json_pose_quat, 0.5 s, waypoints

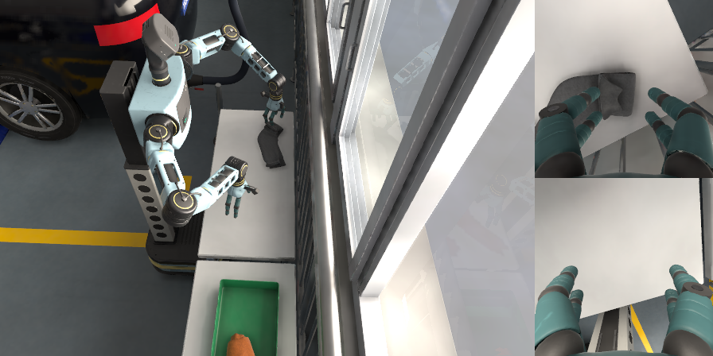R 335 -237 124, 0 0 -100, -35 -94 0, 112, tips 18 -66 131, 19 66 131, -19 66 131, -19 -66 131. L 472 327 66, -3 -1 -100, 60 80 -3, 60, tips 18 38 131, 19 -38 131, -19 -38 131, -19 38 131. Base. Camera 459 -1157 1462, -1 62 -79, 100 3 2
{"right": {"position": [0.335, -0.237, 0.124], "rotation": [0.001, -0.984, 0.176, 0.002], "gripper": 0.112, "thumb": [0.018, -0.066, 0.131], "index": [0.019, 0.066, 0.131], "middle": [-0.019, 0.066, 0.131], "ring": [-0.019, -0.066, 0.131]}, "left": {"position": [0.472, 0.327, 0.066], "rotation": [0.011, -0.318, -0.948, 0.011], "gripper": 0.060, "thumb": [0.018, 0.038, 0.131], "index": [0.019, -0.038, 0.131], "middle": [-0.019, -0.038, 0.131], "ring": [-0.019, 0.038, 0.131]}, "base": [0.000, 0.000, 0.000]}

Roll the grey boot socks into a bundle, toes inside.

{"right": {"thumb": [0.019, -0.067, 0.132]}, "left": {"position": [0.481, 0.336, 0.052], "rotation": [0.025, -0.317, -0.946, 0.063], "index": [0.019, -0.039, 0.131], "middle": [-0.019, -0.039, 0.131]}}
